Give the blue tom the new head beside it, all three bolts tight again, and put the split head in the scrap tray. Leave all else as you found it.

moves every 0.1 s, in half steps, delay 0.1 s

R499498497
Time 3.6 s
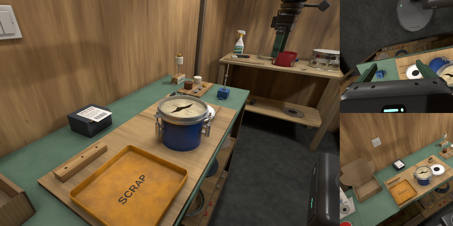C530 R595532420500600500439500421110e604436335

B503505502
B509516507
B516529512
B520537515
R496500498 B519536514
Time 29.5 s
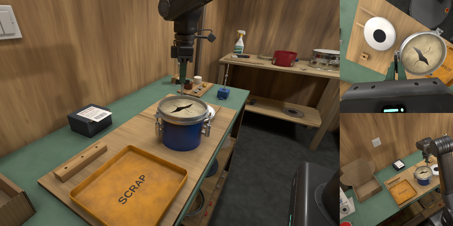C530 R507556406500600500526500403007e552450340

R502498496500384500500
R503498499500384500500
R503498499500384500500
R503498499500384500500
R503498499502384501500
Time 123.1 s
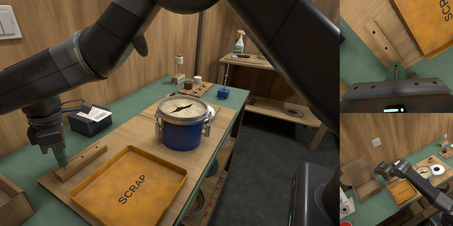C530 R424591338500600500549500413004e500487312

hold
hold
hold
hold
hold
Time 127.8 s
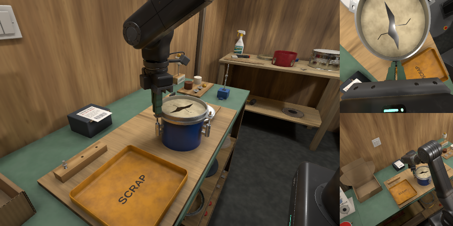C530 R486568371500600500549500413004e541450326

R501494498502488501500
R503492499500484500500
R502494501500484500500
R502496501
hold
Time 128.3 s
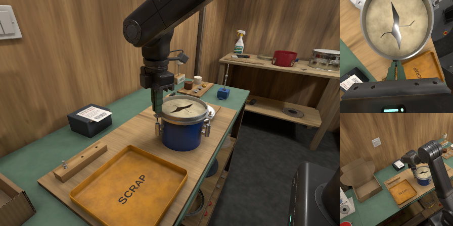C530 R486567371500600500558500418004e541450325

hold
hold
R501482498
R501462498
R503446499
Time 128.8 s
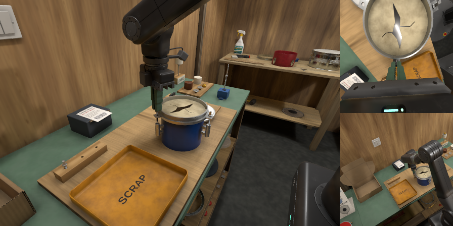C530 R486563371500600501558501419004e543448324

R497440497
R471452487498502499500
R440474476498504499500
R420508468500504500500
R411534464500506500500
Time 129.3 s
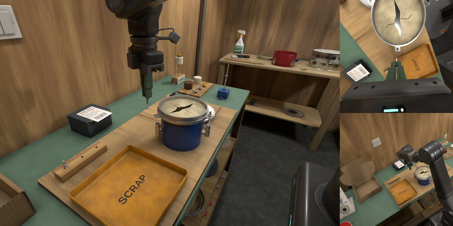C530 R474555366501600500556500417004e540449321

R408546465499506502500
R408548465501506503500
R411546464501506503500
R409544463499506502500
R410546466499504502500
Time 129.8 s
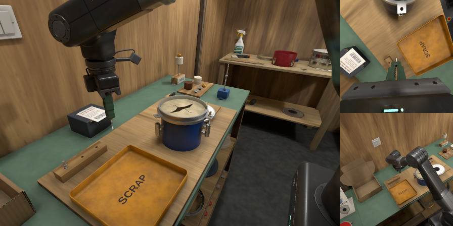C530 R451567357500600500552500415004e524460320

R414546467499504502500
R429542472499504502500
R448538480499504502500
R472536490
R491536496
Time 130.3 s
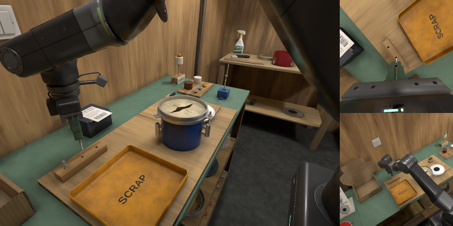C530 R431580350500600500549500413004e507479317

R501522498
hold
hold
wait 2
R502500501
R501502503502500501500
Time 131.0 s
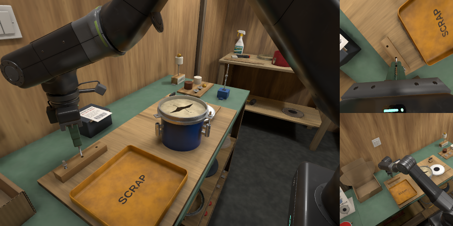C530 R431583349500600500549500413004e506480317

R503506503
R504508502
R502508501
R503508499
R503508499
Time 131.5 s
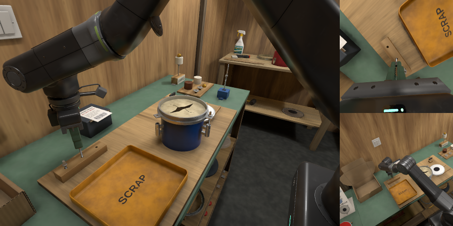C530 R431586350500600500549501413004e505481318

R502508501
R502508501
R502510501
R503510499
R503510499
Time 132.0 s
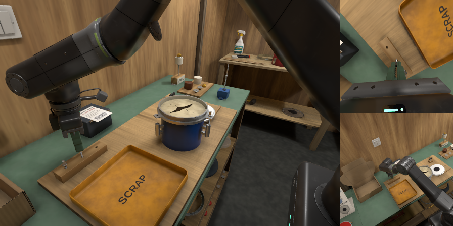C530 R430589350500600500549501413004e504482318

R504508502
R504508502
R502506501
hold
hold
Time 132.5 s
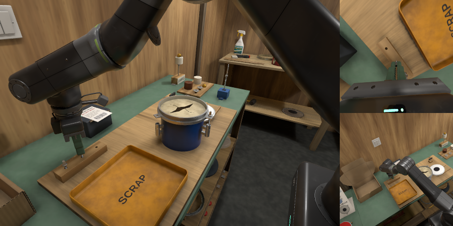C530 R431591350500600500549501413004e503484318

hold
R502498501500500500511
hold
hold
hold
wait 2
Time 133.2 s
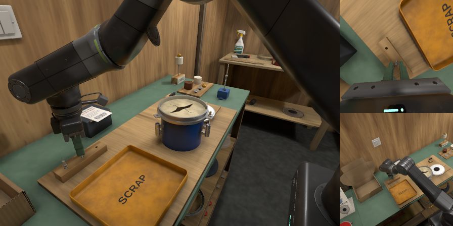C530 R430591350500600500549501413015e503484318

hold
hold
hold
R503484499
R508470501500502500500
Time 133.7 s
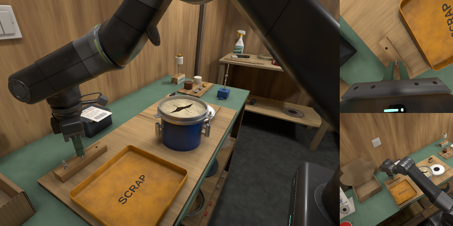C530 R430590350500600500549501413015e504483318

R530456506500512500500
R556448511500522500500
R581444515500528500500
R598448521500532500500
R606450522500534500500
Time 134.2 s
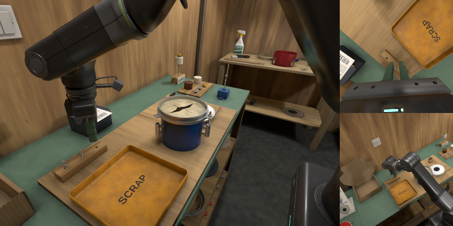C530 R447577353499600501529501404015e517467319

R606448522498534499500
R606448522498532499500
R608452523501532498500
R610460522501534498500
R610468522500534500500
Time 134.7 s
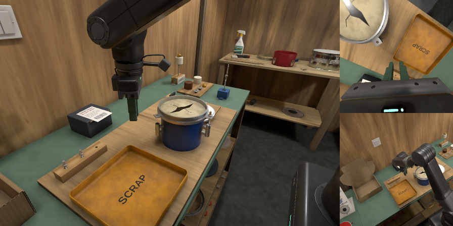C530 R477564359499600501497501400015e539449319

R612478522500534500500
R617488522499532497500
R617496522499532497500
R614500523500532500500
R610502522500532500500
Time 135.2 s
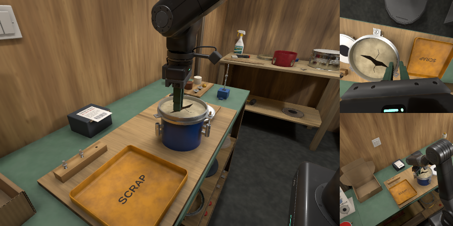C530 R508561366499600500466500406015e559440319

R604502521501530498500
R584502517501524498500
R559502510501516498500
R531500505501508498500
hold
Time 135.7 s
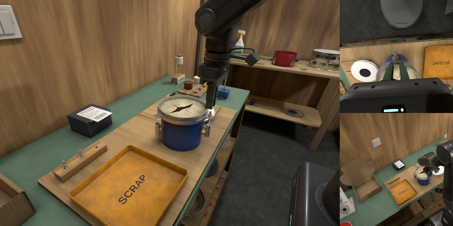C530 R527562370500600500449500414015e568438319

hold
R500500500
hold
hold
R500510500
R502522501
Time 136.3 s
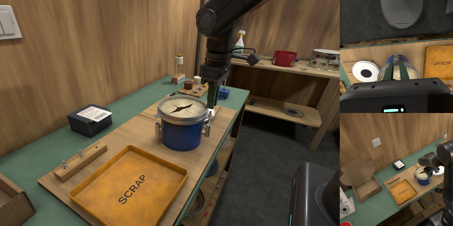C530 R528562370500600501448500414015e568438319

R502530501
R500528500
R500516500
R501504498
hold
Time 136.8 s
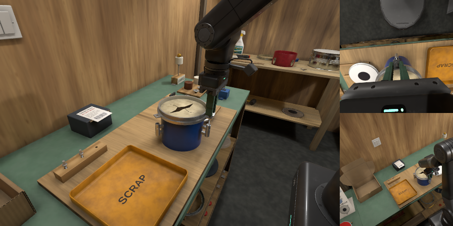C530 R528569370500600500448500414015e564439322

R501498498500500500484
hold
hold
hold
hold
hold
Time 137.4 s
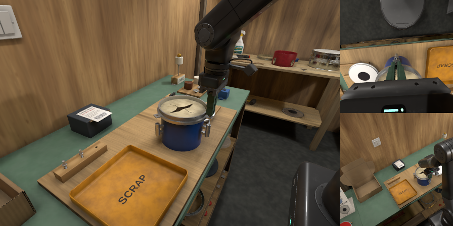C530 R528568370500600500448500414004e564439322

hold
hold
R503498499500492500500
R503494499500486500500
R500492500500484500500
R500494500500486500500
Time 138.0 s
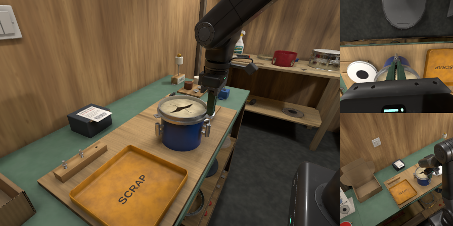C530 R528567370500600500456500410004e564439322

R501496498500492500500
hold
hold
hold
R502482501
R502464501
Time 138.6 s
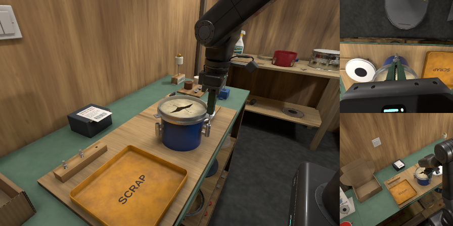C530 R528567370500600500459500409004e566439321

R501448498
R495442496
R465450496
R429466493500502500500
R400484489500504500500
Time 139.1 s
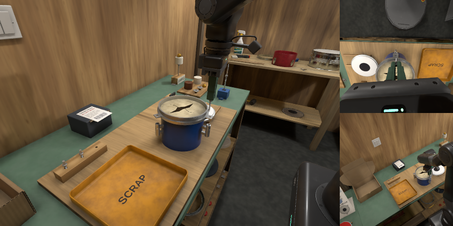C530 R522553370500600500459500409004e569437316

R387496488500504500500
R384500487499504502500
R386502487499504502500
R386508487499504502500
R387518488499504502500
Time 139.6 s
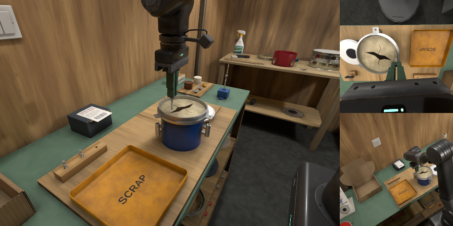C530 R491553366501600500455501411004e550444320

R392532488499504502500
R394542489501504503500
R396550490501504503500
R400556489499504502500
R402558490499504502500
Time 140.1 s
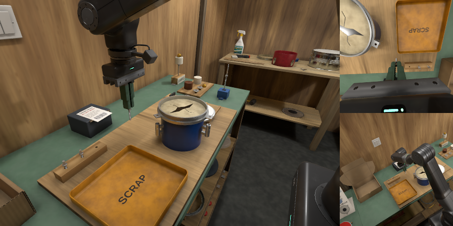C530 R463562363500600500452500412004e531456322

R404556491501504503500
R419550491501504503500
R438546493
R464544497499502502500
R488542502
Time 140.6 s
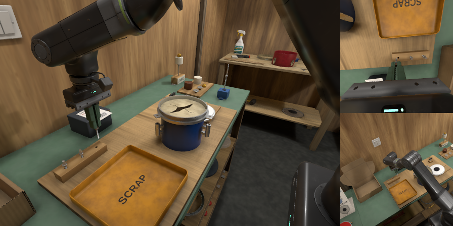C530 R438578361500600500449500414004e510476323

R501524503
hold
R502498501
hold
hold
R503500499
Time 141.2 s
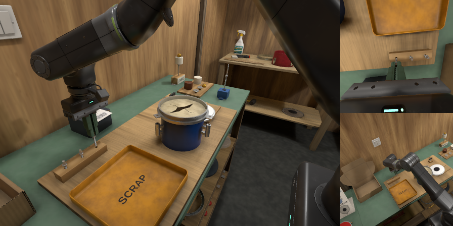C530 R437583361500600500448500414004e509478324

R503502499
R502506501
R502508501
R502510501
R503510499
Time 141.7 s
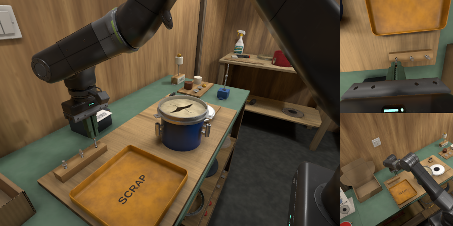C530 R437585361500600500448500414004e508479324

R503510499
R503508499
R502510501
R502510501
R502510501
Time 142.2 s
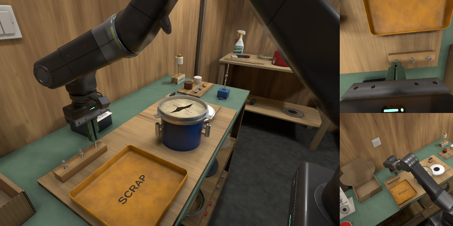C530 R437588361500600500448500414004e507480324

R503508499
R504508500
R504508502
R502504501
hold
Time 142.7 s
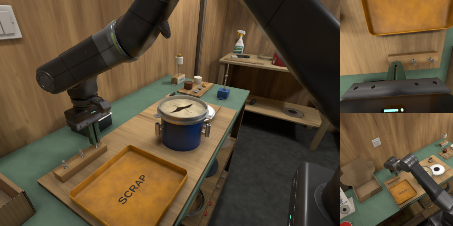C530 R437591361500600500448500414004e506482324

hold
hold
R502498501500500500511
hold
hold
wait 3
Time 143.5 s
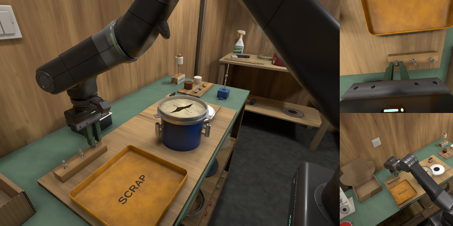C530 R437591361500600500448500414015e506482324

hold
hold
hold
hold
hold
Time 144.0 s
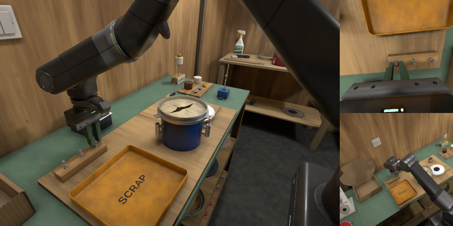C530 R437591361500600500448500414015e506482324

R503486499
R506470501500500500508
R527452507500506500500
R549440517500512500500
R573436527500516500500
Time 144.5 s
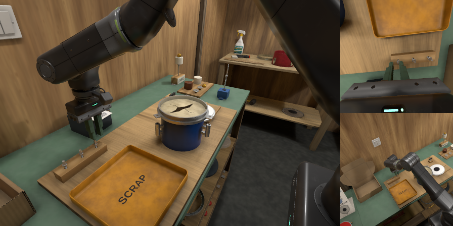C530 R442582363500600500444500417016e512474324

R589438532500516500500
R595438532500516500500
R598438531500518500500
R600444535501518498500
R602454536501518498500
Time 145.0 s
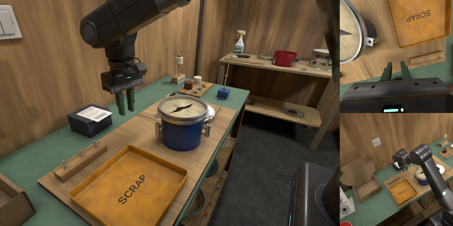C530 R468565372499600500432500427023e532456326

R606466537500518500500
R608476538498516499500
R610486539499516497500
R611494540501518498500
R612494538501518498500
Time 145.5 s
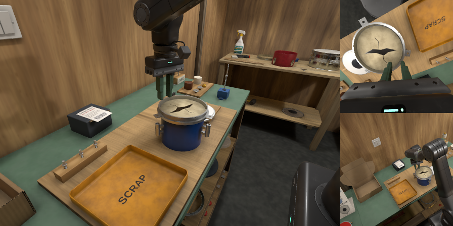C530 R498560383500600500420500440023e550446329

R610494537501516498500
R604496536500516500500
R593500532500514500500
R564516519501510498500
R531530509
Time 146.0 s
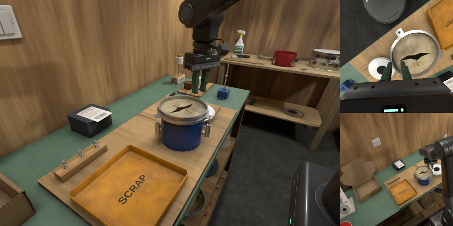C530 R522560392499600500413499450023e561443331

R510522502
hold
hold
hold
hold
R501512498
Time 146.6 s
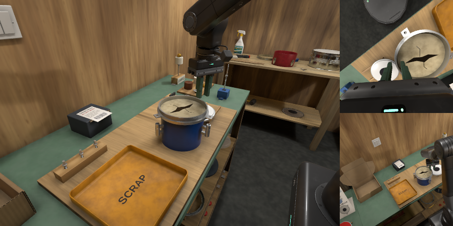C530 R525564392500600500413500451023e560443333

R501526498
R500530500
R501526498
R501514498
hold
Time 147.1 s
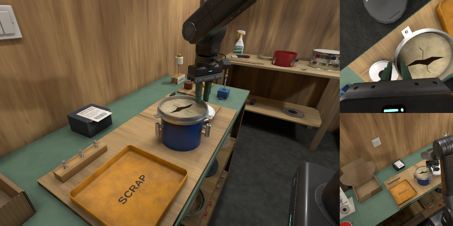C530 R525570392500600500413500451023e558446336

hold
R501498498500500500476
hold
hold
hold
hold
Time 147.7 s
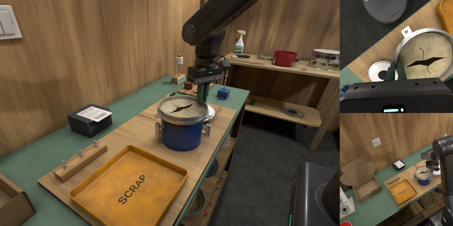C530 R524570392500600500413500451002e557446336

hold
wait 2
R501482498
R500464500
R491458511
R480462526
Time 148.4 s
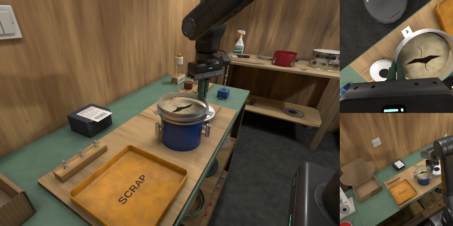C530 R524564393501600500413501451002e559444334

R461478551
R442494573
R434502582
R434500582
R434498582501500503500
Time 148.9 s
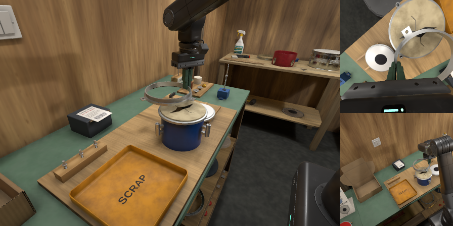C530 R508562413501600500413501451002e549454346

R434502582
R439516576
R448534565
R468562538
R488586512
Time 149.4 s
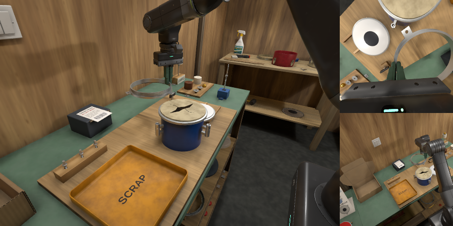C530 R493571432501600500413501451002e537472360

R500594500
R501592498
R502576496
R502556496
R502536496
